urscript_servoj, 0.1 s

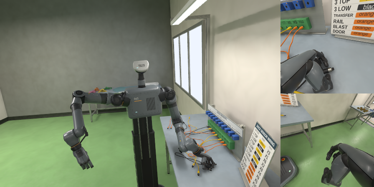R joints 15 106 -40 106 123 -47 -16, 423 -451 193, -38 17 -91, 89 34 -30, 12, tips 18 26 107, 26 66 109, 6 44 75, -13 40 67. L joints -10 18 -18 97 -21 -82 140, 455 362 1, 46 -3 -89, 32 -93 19, 12, tips 17 -27 108, 26 -66 109, 6 -44 75, -13 -40 66. Torso joints 812. Base. Camera 1470 -259 849, -96 16 -22, 18 98 -9
servoj([0.2622, 1.8461, -0.6929, 1.8548, 2.1488, -0.8200, -0.2776]) # right
rq_move(223) # right
set_thumb([0.018, 0.026, 0.107]) # right
set_index([0.026, 0.066, 0.109]) # right
set_middle([0.006, 0.044, 0.075]) # right
set_ring([-0.013, 0.040, 0.067]) # right
servoj([-0.1751, 0.3095, -0.3070, 1.6894, -0.3614, -1.4334, 2.4517]) # left
rq_move(224) # left
set_thumb([0.017, -0.027, 0.108]) # left
set_index([0.026, -0.066, 0.109]) # left
set_middle([0.006, -0.044, 0.075]) # left
set_ring([-0.013, -0.040, 0.066]) # left
set_torso([0.812])
set_base([0.000, 0.000, 0.0000])

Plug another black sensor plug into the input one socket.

servoj([0.2639, 1.8448, -0.6923, 1.8560, 2.1446, -0.8217, -0.2727]) # right
rq_move(222) # right
set_index([0.026, 0.067, 0.109]) # right
set_middle([0.006, 0.044, 0.074]) # right
set_ring([-0.013, 0.040, 0.068]) # right
servoj([-0.1798, 0.3090, -0.3065, 1.6825, -0.3582, -1.4187, 2.4587]) # left
rq_move(222) # left
set_thumb([0.017, -0.026, 0.108]) # left
set_index([0.026, -0.067, 0.109]) # left
set_ring([-0.013, -0.041, 0.067]) # left
set_base([0.000, 0.000, 0.0002])
